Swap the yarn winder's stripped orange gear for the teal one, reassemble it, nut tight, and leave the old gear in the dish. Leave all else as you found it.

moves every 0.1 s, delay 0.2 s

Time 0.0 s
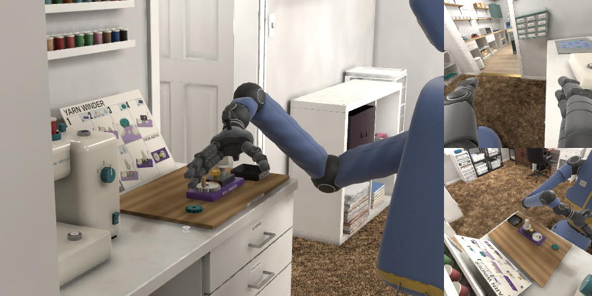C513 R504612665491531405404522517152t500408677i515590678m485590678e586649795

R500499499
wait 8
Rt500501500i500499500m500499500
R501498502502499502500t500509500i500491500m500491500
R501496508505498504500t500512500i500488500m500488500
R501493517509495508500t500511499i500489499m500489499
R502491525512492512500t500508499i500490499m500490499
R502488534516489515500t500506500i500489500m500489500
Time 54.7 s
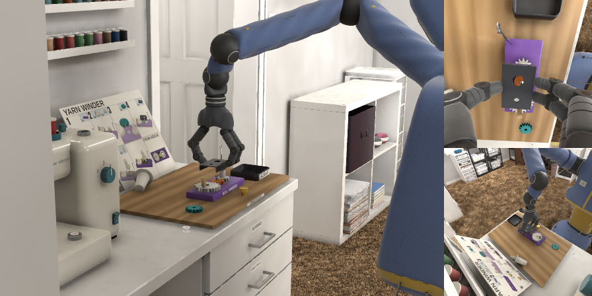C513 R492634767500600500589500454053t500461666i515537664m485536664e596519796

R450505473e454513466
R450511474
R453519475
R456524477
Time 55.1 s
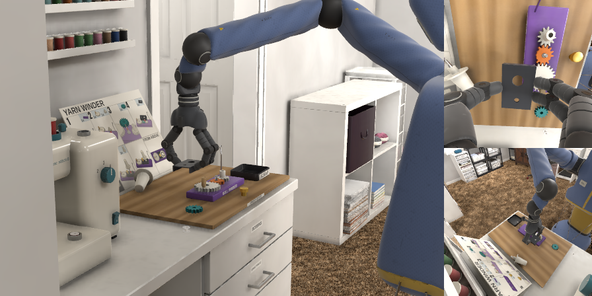C513 R472635756501600500589499454053t500461666i515537664m485536664e577523781

R463528481
R472527485
R484521491i500494499
R493512495
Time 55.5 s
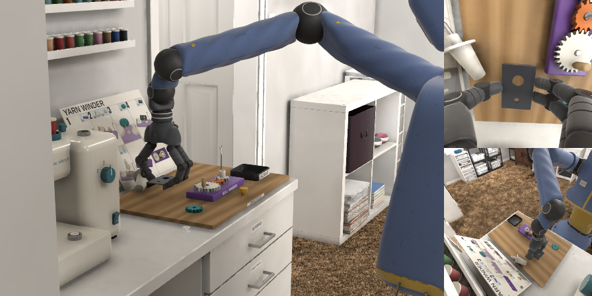C513 R456646748501600500589499454053t500461666i515537664m485536664e562533769

R498504498
hold
R500499500
hold
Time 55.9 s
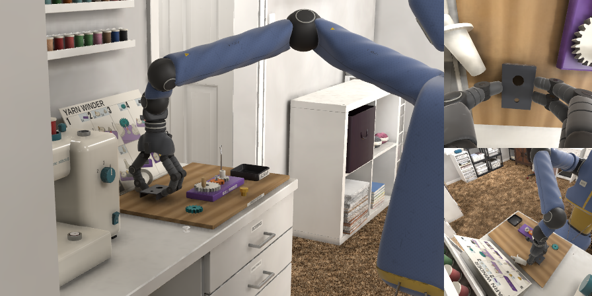C513 R454650747500600500589500454053t500461666i515537664m485536664e560536768

hold
hold
R501499499
hold
hold
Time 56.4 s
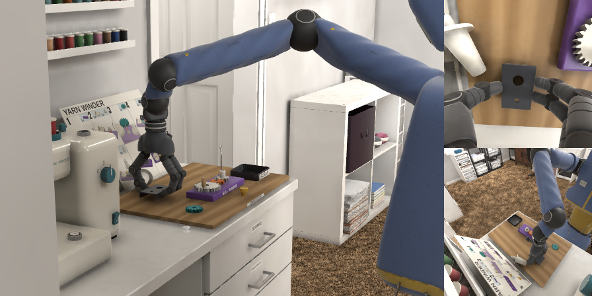C513 R454650747500600500589500454053t500461666i515537664m485536664e561536768

hold
R501499499501500501500
R501499499502500501500
R501500499502500501500
R500502499
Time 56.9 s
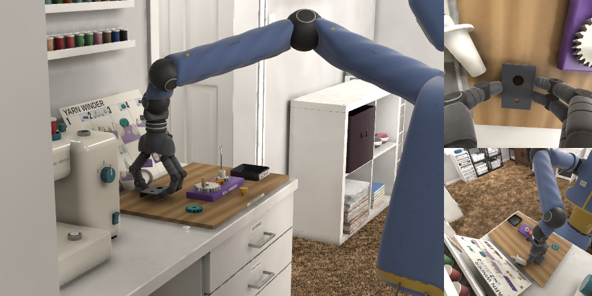C513 R455650747499600501589502454053t500461666i515537664m485536664e561535769

R500504499
R500504499
R500504499
R501504499
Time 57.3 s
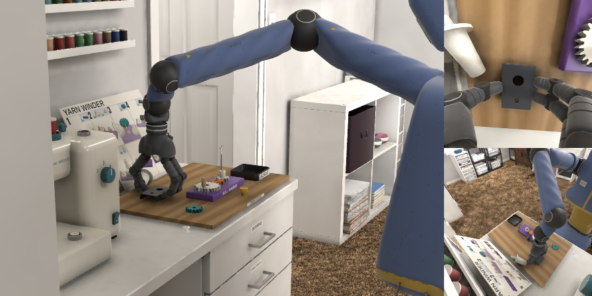C513 R454652747498600502589502454053t500461666i515537664m485536664e561536769

R501503499
R500499499
Ri500495499
hold
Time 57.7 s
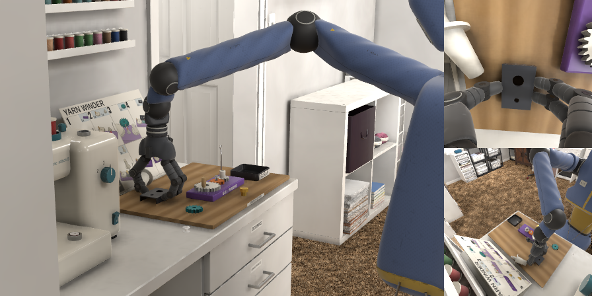C513 R454653747498600502589502454053t500461666i515537664m485536664e561537769

R501499499
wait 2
Rt500509497i500495500
Rt500504499i500498500m500497499
Rt500500501i500500501m500500501
Rt500499502i500501503m500501503
Rt500497505i500503505m500503505
R501496499t500499504m500502505
R502491499
R504482500500501500500i500501501m500501502
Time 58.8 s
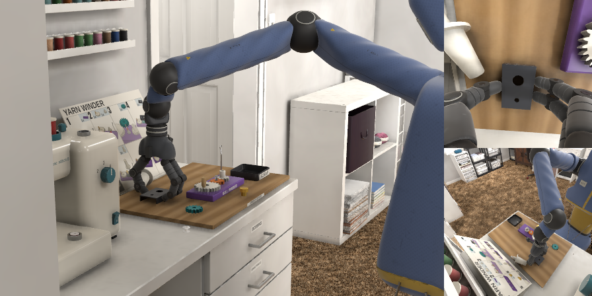C513 R454652747498600502589503454058t500459669i515540669m485539668e561537769

R509472502t500502497i500496493m500497493
R518467506t500505490
R527470510t500504490i500496492m500496492
R536477515500501499500i500497496m500497496
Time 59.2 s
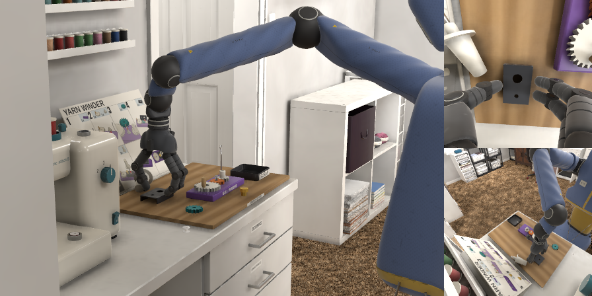C513 R457644748498600502588503453056t500460669i515538666m485538666e566530772

R543485518499502499500m500498497
R546492519t500500499i500499499e536490533
R548498520499501499500t500501499i500501500m500501500e536493533
R548504519499501498500t500500503i500498499m500498499e535498532
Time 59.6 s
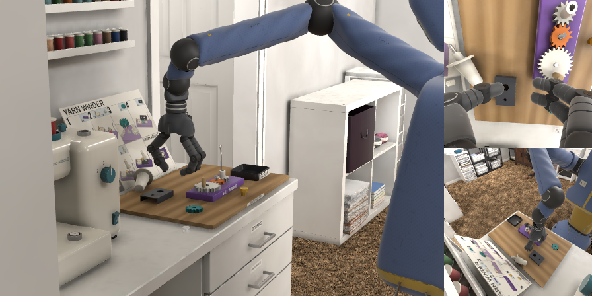C513 R473636755498600502588503452049t500463660i515534661m485534660e580523785

R546509519499501498500t500500502i500500499m500499500e533503531
R538513516t500501500
R529512512499501499500t500501497i500501500m500501500
R518509506t500501497
